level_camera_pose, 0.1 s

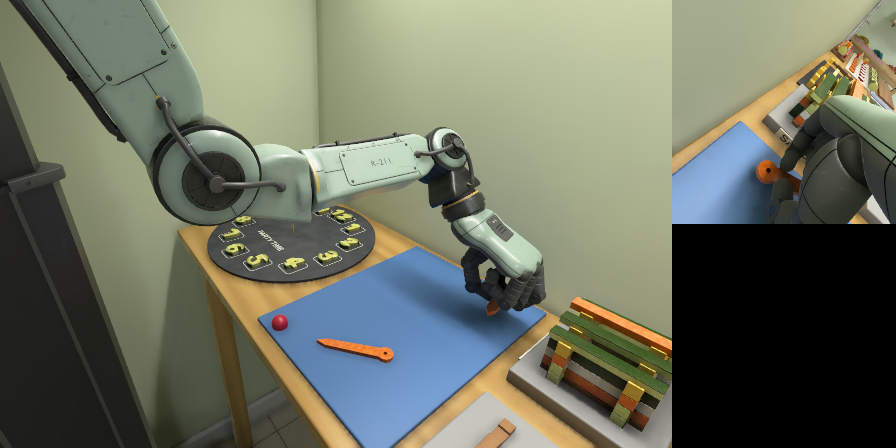R 262 373 457, 2 100 -2, 73 -3 -68, 4, tips 22 38 129, 25 69 131, 8 54 78, -13 51 69. Base. Camera 1270, 0 44 90, 100 0 0
R565593364502600498573497432004t500500500i500500500m500500500r500500500 B500500500

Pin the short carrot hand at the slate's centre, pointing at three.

R565593364502600498573497432000t500504499i500496498r500500501
